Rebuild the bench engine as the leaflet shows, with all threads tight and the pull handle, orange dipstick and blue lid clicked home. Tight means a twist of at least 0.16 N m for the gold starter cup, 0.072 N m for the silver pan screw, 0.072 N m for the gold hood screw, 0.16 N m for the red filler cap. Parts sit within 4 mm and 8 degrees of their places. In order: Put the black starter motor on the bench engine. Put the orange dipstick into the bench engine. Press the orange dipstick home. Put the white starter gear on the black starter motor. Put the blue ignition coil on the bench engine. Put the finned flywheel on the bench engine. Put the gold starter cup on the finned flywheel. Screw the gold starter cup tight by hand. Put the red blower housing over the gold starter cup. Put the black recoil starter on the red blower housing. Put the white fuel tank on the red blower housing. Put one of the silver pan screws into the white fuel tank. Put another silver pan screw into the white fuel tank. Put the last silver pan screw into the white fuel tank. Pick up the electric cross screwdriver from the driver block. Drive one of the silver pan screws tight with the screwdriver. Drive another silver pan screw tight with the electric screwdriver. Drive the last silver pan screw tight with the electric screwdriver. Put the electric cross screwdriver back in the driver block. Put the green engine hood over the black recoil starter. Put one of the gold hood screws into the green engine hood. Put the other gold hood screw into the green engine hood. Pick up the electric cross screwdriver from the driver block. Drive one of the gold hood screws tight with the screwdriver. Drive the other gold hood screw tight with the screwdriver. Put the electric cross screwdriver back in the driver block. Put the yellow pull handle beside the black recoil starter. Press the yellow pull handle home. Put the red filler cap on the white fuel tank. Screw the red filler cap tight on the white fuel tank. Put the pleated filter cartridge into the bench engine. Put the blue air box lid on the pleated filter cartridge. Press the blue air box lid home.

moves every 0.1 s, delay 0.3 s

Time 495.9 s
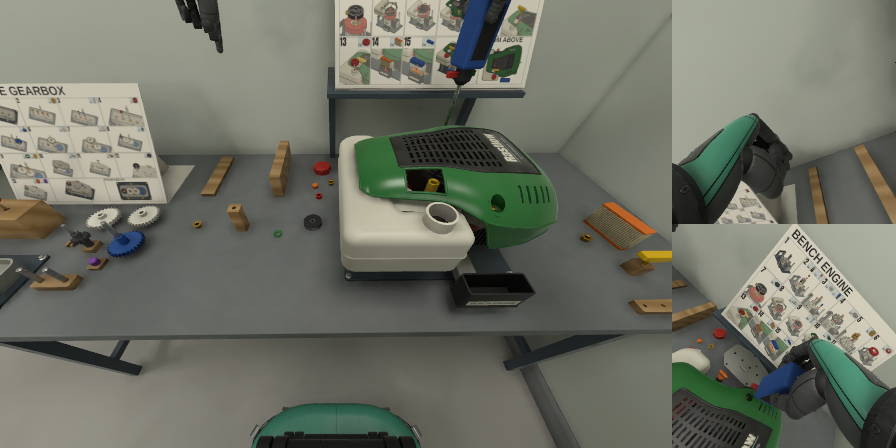C549 R552508363499600501479499598035t514520624i521570625m505571626r487571622l472566609e593510280 L438526398490598518521520404000t521456580i517452625m506457574r490460566l478461560e423506288 E500535

Rt506548477m500484494
hold
hold
hold
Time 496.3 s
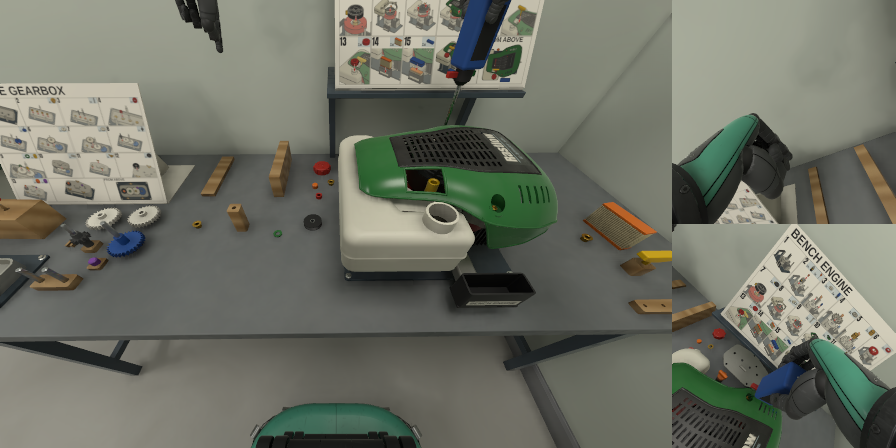C549 R552508363499600501480498598035t514520624i521570626m505571626r487571622l472566609e593510280 L438526398490598518521520404000t521456580i517452625m506457574r490460566l478461560e423506288 E500535

hold
hold
R501507501
R501507501499501500500
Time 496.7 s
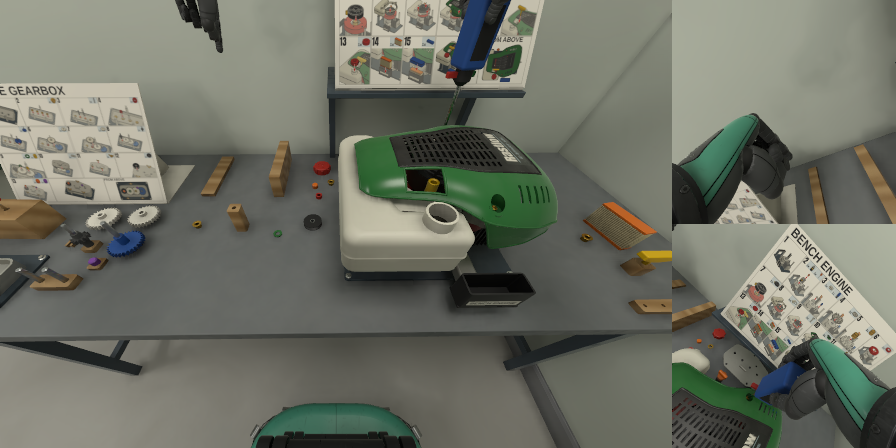C549 R552509363499600501480499598035t515521624i521571626m504571626r487571622l472566609e593510280 L438526398490598518521520404000t521456580i517452625m506457574r490460566l478461560e423506288 E500535

hold
hold
hold
hold
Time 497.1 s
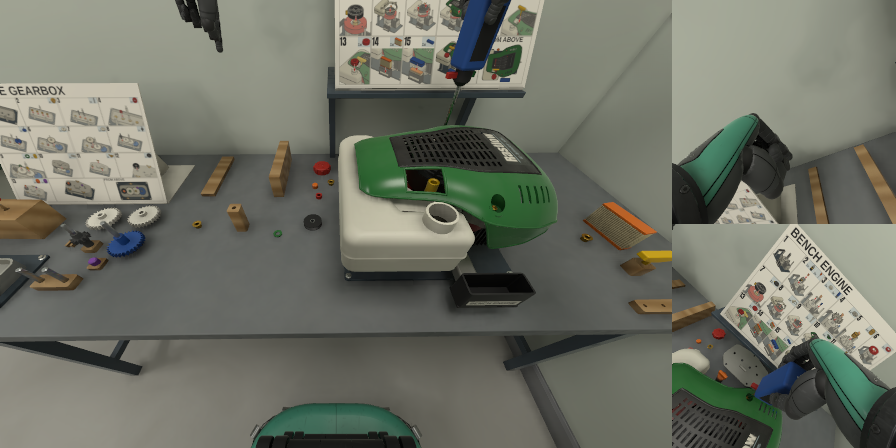C549 R552509363499600501480498598035t515521624i521571626m504571626r487571622l472566609e593510280 L438526398490598518521520404000t521456580i517452625m506457574r490460566l478461560e423506288 E500535

R501507501
hold
hold
hold
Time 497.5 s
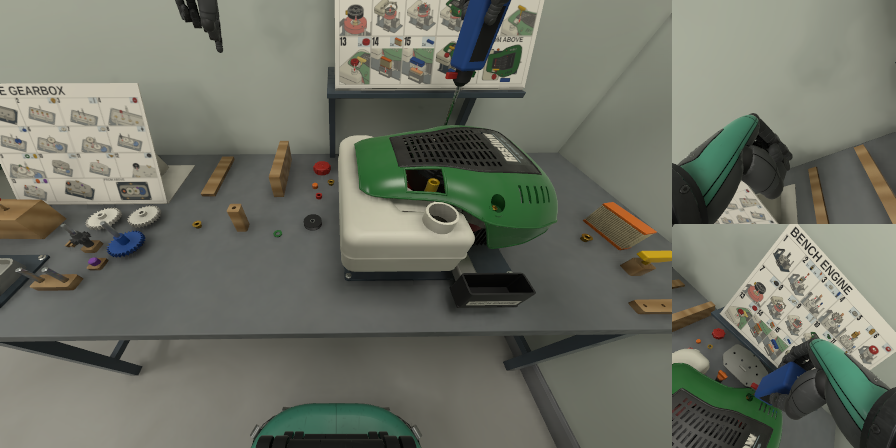C549 R552509363499600501480498598035t515521624i521571626m504571626r487571622l472566609e593510280 L438526398490598518521520404000t521456580i517452625m506457574r490460566l478461560e423506288 E500535

R501507501499501500500
hold
R501507501
hold
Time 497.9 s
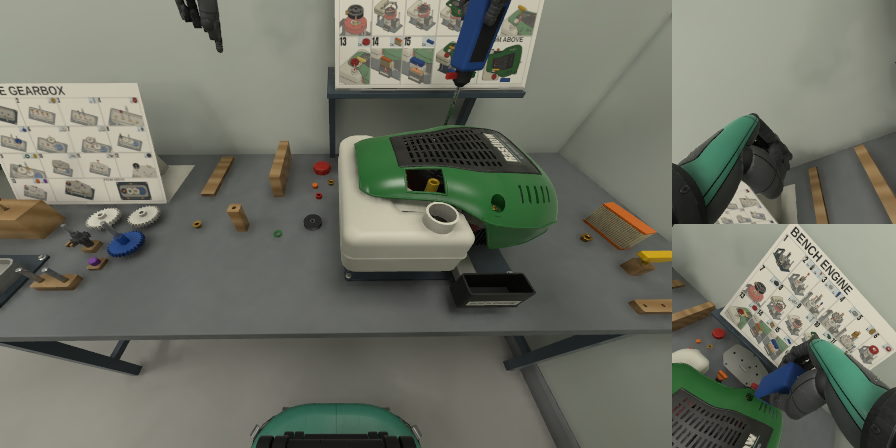C549 R552509363499600501480498598035t515521624i521571626m504571626r487571622l472566609e593511280 L438526398490598518521520404000t521456580i517452625m506457574r490460566l478461560e423506288 E500535

hold
R501507501
R501508501498501499500
hold
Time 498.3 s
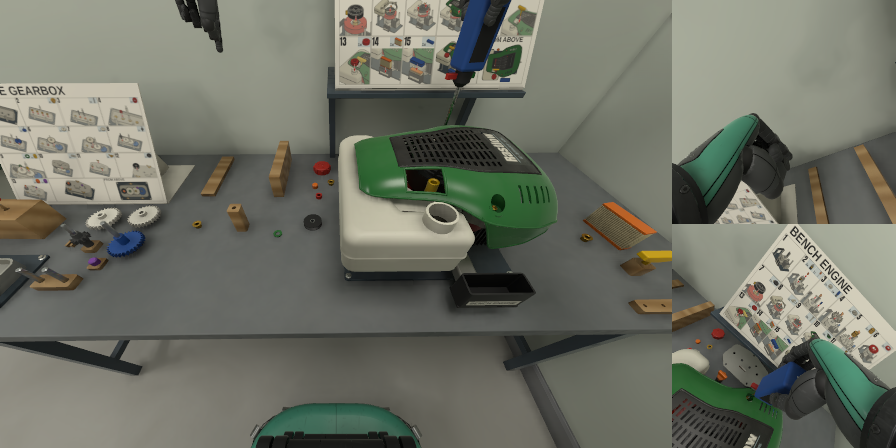C549 R552509363498600502481498598035t515521624i521571626m504571626r487571622l472566609e593511280 L438526398490598518521520404000t521456580i517452625m506457574r490460566l478461560e423506288 E500535

hold
R501506501
hold
R501507501499501500500
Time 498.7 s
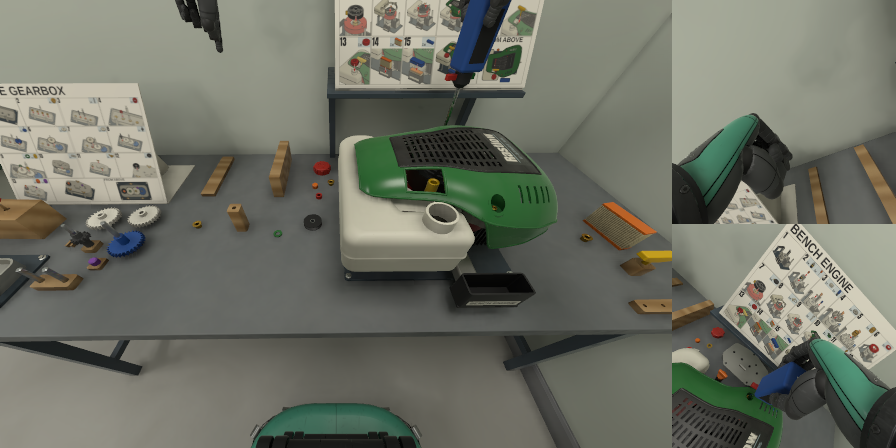C549 R552509363499600501482499598035t515521624i521571625m504571625r487571622l472566609e593511280 L438526398490598518521520404000t521456580i517452625m506457574r490460566l478461560e423506288 E500535

hold
hold
hold
R501499501500500500500t511548478i499474491r501491498
